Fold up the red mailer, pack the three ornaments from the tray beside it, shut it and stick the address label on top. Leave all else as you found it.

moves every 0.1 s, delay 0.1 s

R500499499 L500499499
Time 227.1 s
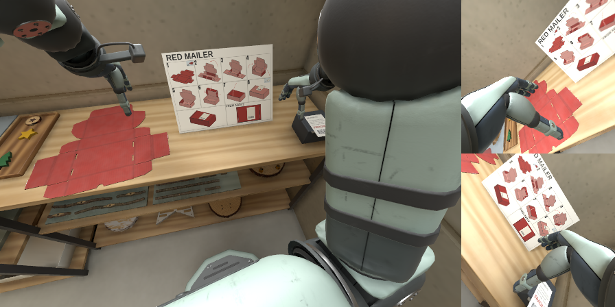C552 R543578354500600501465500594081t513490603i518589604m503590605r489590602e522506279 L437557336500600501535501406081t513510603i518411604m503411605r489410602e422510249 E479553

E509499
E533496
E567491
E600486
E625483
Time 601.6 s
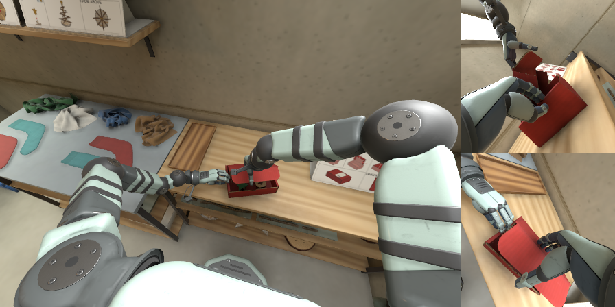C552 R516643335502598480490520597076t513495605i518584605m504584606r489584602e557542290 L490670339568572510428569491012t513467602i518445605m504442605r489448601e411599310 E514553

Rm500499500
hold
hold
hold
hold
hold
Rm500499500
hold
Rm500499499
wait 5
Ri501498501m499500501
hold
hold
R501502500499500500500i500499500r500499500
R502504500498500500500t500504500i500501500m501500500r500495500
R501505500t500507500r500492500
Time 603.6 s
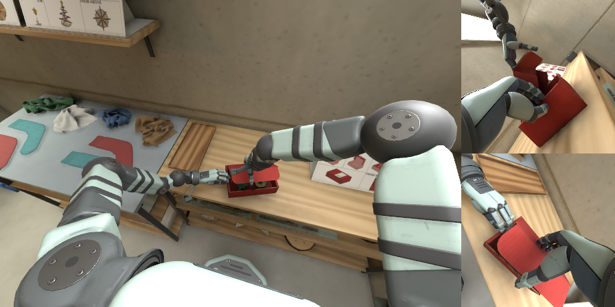C552 R516644335502598479491521597076t513495605i518583606m503584605r489583602e557542290 L490670339568572510428569491012t513467602i518445605m504442605r489448601e411599310 E514553

R501504500t500510500r500490500
R501503500t500510500i499500500r500489500
R501502501t500510500i499501500r500501500
R500501502t500510500
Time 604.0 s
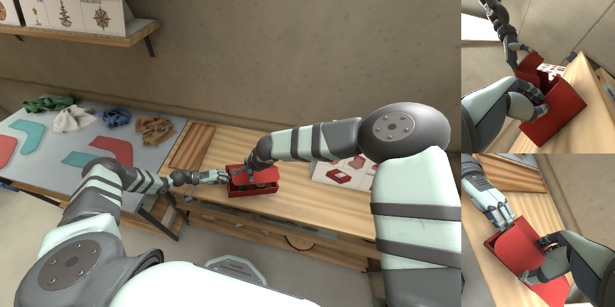C552 R516645335502598478490522597066t513506605i518585606m504584605r489575602e557543290 L490670339568572510428569491012t513467602i518445605m504442605r489448601e411599310 E514553

R500501502t500501500i500498500m500498500r500505500
R500501503t500504499i500494501m500496500r500501500
R500501503i500494501m500496500r500498500
R500501503t500504499m500496500r500498500
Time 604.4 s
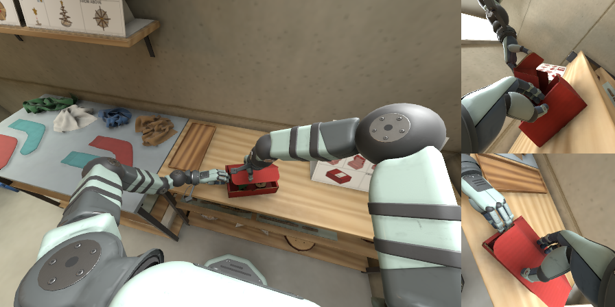C552 R516645336502598478491522597058t513512605i517583606m504582605r489578602e556544291 L490670339568572510428569491012t513467602i518445605m504442605r489448601e411599310 E514553

R501501503t500504500i500495500m500496500
R501501503r500498500
R501501503t500504500i500496500m500497500
Rt500504500i500496500m500497500
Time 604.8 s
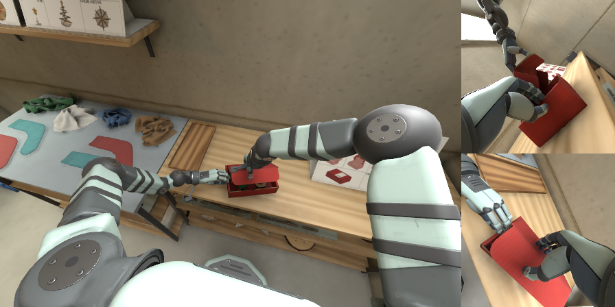C552 R516645338502598478491522597050t513515604i517578606m504578605r489576602e556544291 L490670339568572510428569491012t513467602i518445605m504442605r489448601e411599310 E514553

R501501500r500499500
Rt500504500i500497500m500497500r500499500
Rt500504499i500497500
Ri500497500m500497500r500499500
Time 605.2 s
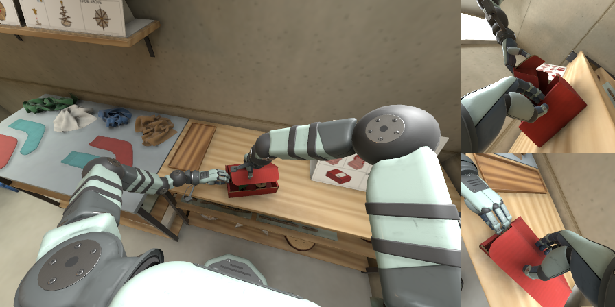C552 R516646338502598478490522597046t513517604i517576606m504576605r489575602e556544291 L490670339568572510428569491012t513467602i518445605m504442605r489448601e411599310 E514553

Ri500496499m500495500r500495500
Ri500485499m500487500r500489500
Ri501483499
Rt500501500i501483498r500494500
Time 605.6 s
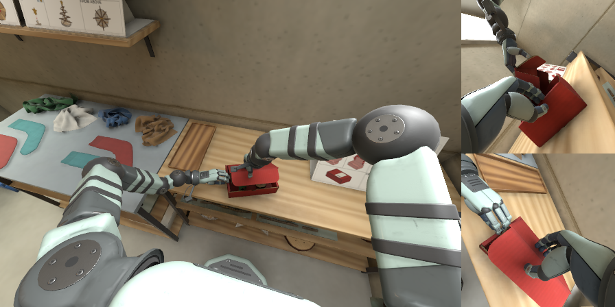C552 R516646338502598478490522597036t513520603i517568605m504570605r489567602e556544291 L490670339568572510428569491012t513467602i518445605m504442605r489448601e411599310 E514553

Ri500484497
Rm500497500
Ri499495499
Ri499506502
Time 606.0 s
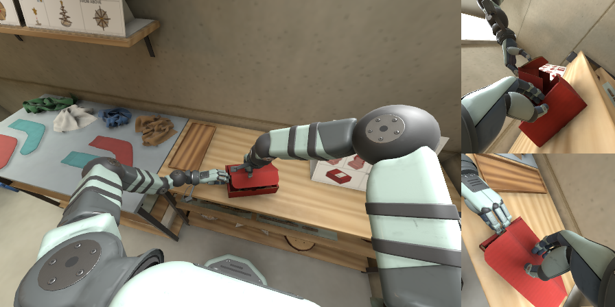C552 R516646338502598478491522597024t513520604i518552603m504562605r489564602e556544291 L490670339568572510428569491012t513467602i518445605m504442605r489448601e411599310 E514553

Ri499516503
Ri499517502
Ri499517501
Ri500504500
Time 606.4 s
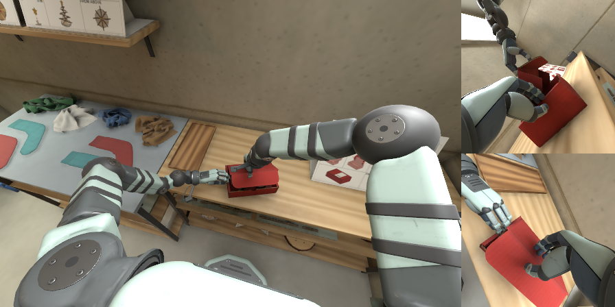C552 R516646338502598478490522597031t513521604i517567606m504561605r489564602e556544291 L490670339568572510428569491012t513467602i518445605m504442605r489448601e411599310 E514553

Ri501496500
Ri501491499
Ri501499499m500502500
Ri500499500m500505500
